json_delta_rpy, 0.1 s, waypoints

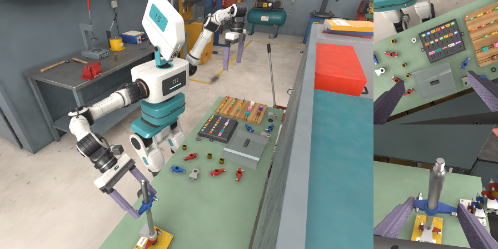R 550 -607 280, 68 16 -72, 23 -97 0, 86. L 403 178 500, 0 0 -100, 0 100 0, 128. Base. Camera 944 -860 917, -52 63 -58, 77 64 0

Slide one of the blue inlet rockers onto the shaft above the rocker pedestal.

{"right": {"position": {"x": 0.0, "y": 0.0, "z": -26.9}, "rotation": {"roll": 0.0, "pitch": 0.1, "yaw": 0.6}, "grip": 0.60}, "left": {"position": {"x": 0.1, "y": 0.1, "z": -0.1}}, "base": {"forward": 0.4, "left": 0.0, "turn_left": 0.1}}
